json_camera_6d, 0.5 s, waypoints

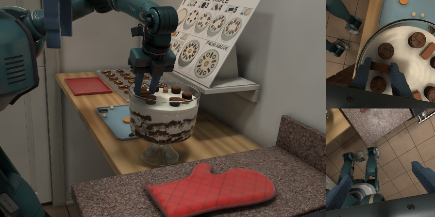R -177 -128 574, -7 93 35, 10 36 -93, 110. L -50 -52 909, -23 74 63, 89 -9 44, 34. Camera 487, 7 -94 -35
{"right": {"position": [-0.177, -0.128, 0.574], "rotation": [0.992, 0.028, 0.120, 0.102, 0.359, -0.928], "gripper": 0.110}, "left": {"position": [-0.050, -0.052, 0.909], "rotation": [-0.383, -0.664, 0.642, 0.895, -0.094, 0.436], "gripper": 0.034}}

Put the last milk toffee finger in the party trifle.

{"right": {"position": [-0.177, -0.128, 0.574], "rotation": [0.992, 0.028, 0.120, 0.102, 0.353, -0.930], "gripper": 0.110}, "left": {"position": [-0.051, -0.040, 0.913], "rotation": [-0.381, -0.664, 0.644, 0.896, -0.094, 0.434], "gripper": 0.032}}
